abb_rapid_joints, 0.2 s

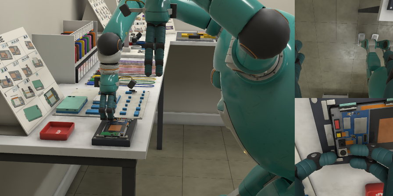R joints 141 35 -111 94 -66 61 169, 485 25 785, -1 1 -100, 4 100 1, 18, tips 0 -19 129, 12 16 130, -12 16 130. L joints 133 117 -63 122 -55 115 -47, 321 382 1038, 0 0 -100, 0 -100 0, 126, tips 0 75 145, 12 -74 147, -12 -74 147. Torso joints 338. Base. Camera 249 1468 1251, 8 -96 -26, -100 -9 2
T_ROB_R: MoveAbsJ [140.5,34.7,-110.7,93.7,-66.3,60.7,169.3], vmax, fine, tool0;
T_ROB_R: g_MoveTo 18.3;
T_ROB_R: Set_thumb [0.0,-19.2,129.4];
T_ROB_R: Set_index [11.5,16.4,129.8];
T_ROB_R: Set_middle [-11.5,16.0,130.2];
T_ROB_L: MoveAbsJ [132.8,117.4,-63.4,121.8,-55.2,114.9,-47.1], vmax, fine, tool0;
T_ROB_L: g_MoveTo 126.1;
T_ROB_L: Set_thumb [0.0,75.1,145.4];
T_ROB_L: Set_index [11.5,-74.0,146.6];
T_ROB_L: Set_middle [-11.5,-74.0,146.6];
Set_torso [337.6];
Set_base [0.0,0.0,0.0];

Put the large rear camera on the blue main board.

T_ROB_R: g_MoveTo 20.5;
T_ROB_R: Set_thumb [0.0,-19.8,129.4];
T_ROB_R: Set_index [11.5,18.6,130.8];
T_ROB_R: Set_middle [-11.5,17.6,130.5];
Set_base [-0.2,0.0,0.0];
